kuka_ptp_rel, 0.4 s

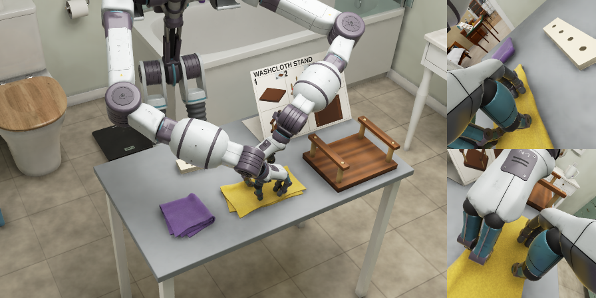R joints 81 14 -86 68 102 -58 -55, 684 145 831, -8 -2 -100, -15 99 0, 49, tips 21 23 153, 33 93 154, 9 93 155. L joints 79 53 -91 104 87 -39 -38, 602 139 833, 7 2 -100, -17 98 1, 50, tips 21 -23 153, 33 -93 155, 9 -93 154. Torso joints 530. Base. Camera 1981 -495 2221, -72 26 -64, 32 95 2

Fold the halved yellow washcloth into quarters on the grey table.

R: PTP_REL {A1 -0.63, A2 -0.34, A3 0.09, A4 -0.87, A5 -0.16, A6 0.14, A7 -0.71}
R: GRIP(49.4)
L: PTP_REL {A1 -0.70, A2 -0.46, A3 0.04, A4 -1.05, A5 0.22, A6 0.43, A7 -0.91}
L: GRIP(49.6)
